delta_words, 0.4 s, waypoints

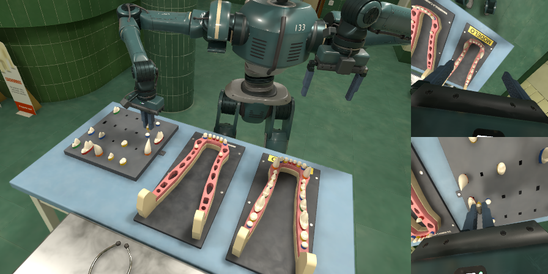R -165 601 763, 0 100 0, -91 0 41, 12. L 352 357 632, 0 100 0, 100 0 -8, 110. Base. Camera 677, 4 64 76, 100 -6 0

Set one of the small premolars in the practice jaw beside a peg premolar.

R right 117 up 1 near 60 cw 2 close 12 L right 0 B500500500
